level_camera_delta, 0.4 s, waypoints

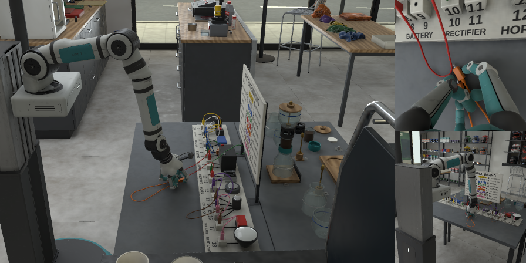R -54 1008 1594, 39 87 32, -67 50 -54, 38, tips 0 28 99, 19 -6 147, 16 21 108, -16 21 108, -19 -7 147. Base. Camera 1022, 1 44 90, 100 -2 0

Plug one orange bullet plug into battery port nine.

R498500498500500500499t500500501i490503496m500500500r500500501l510504496 B500500500
